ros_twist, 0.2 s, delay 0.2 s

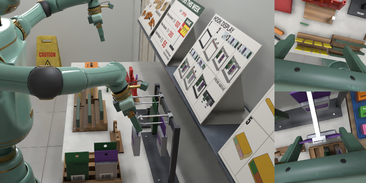R 566 -249 226, 42 0 -91, 0 -100 1, 83. L 467 402 363, 26 0 -97, 0 -100 0, 110. Base. Camera 398 -1288 856, 14 89 -43, 99 -14 4

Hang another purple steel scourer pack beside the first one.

right_twist: {linear: {x: 0.029, y: -0.001, z: -0.007}, angular: {x: 0.00, y: 0.00, z: 0.00}}
right_gripper: {position: 0.078}
left_twist: {linear: {x: 0.000, y: 0.000, z: 0.000}, angular: {x: 0.00, y: 0.00, z: 0.00}}
left_gripper: {position: 0.110}
cmd_vel: {linear: {x: 0.000, y: 0.000}, angular: {z: 0.00}}
